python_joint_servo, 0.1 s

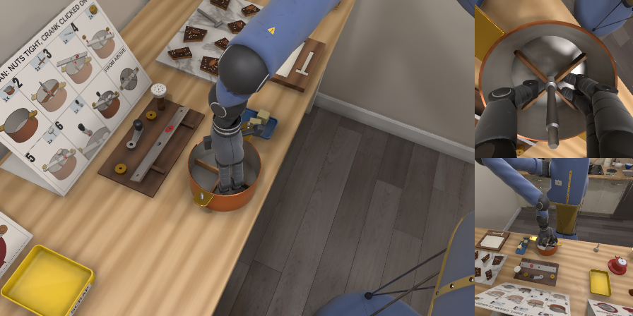R joints 116 17 -122 108 -58 18 43, 696 6 46, -4 4 -100, -73 69 5, 29, tips 0 -26 176, 15 25 178, -15 25 178. Torso joints 655. Camera 467 454 901, 22 -50 -84, -86 -50 7
arm.servo_j([2.017, 0.299, -2.129, 1.892, -1.012, 0.312, 0.744])
arm.gripper.move(0.029)
arm.move_thumb(0.000, -0.026, 0.176)
arm.move_index(0.015, 0.025, 0.178)
arm.move_middle(-0.015, 0.025, 0.178)
torso.move(0.655)

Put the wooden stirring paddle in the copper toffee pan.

arm.servo_j([2.002, 0.299, -2.133, 1.894, -1.004, 0.292, 0.745])
arm.gripper.move(0.014)
arm.move_thumb(0.000, -0.011, 0.171)
arm.move_index(0.015, 0.014, 0.175)
arm.move_middle(-0.015, 0.013, 0.174)
